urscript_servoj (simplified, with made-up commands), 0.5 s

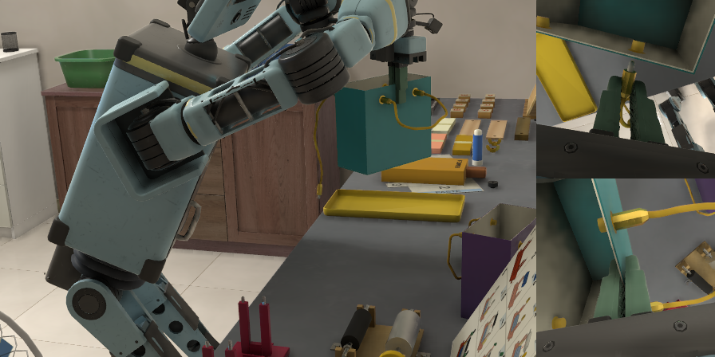R joints 140 20 -84 79 -70 107 -157, 514 -95 376, 1 0 -100, 64 -77 0, 3. L joints 149 7 -82 98 -73 101 -139, 400 -29 385, 30 6 -95, -74 -61 -27, 10. Torso joints 415. Base. Camera 388 -1720 714, -8 95 -29, 100 7 -5
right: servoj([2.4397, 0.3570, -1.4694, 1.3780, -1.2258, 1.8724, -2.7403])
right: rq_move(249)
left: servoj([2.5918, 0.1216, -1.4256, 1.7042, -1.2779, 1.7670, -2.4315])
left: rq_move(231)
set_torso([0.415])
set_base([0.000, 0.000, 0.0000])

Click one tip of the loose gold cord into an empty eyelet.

right: servoj([2.4405, 0.3551, -1.4682, 1.3770, -1.2237, 1.8729, -2.7384])
right: rq_move(255)
left: servoj([2.5857, 0.0959, -1.4305, 1.6664, -1.2922, 1.7612, -2.4441])
left: rq_move(255)
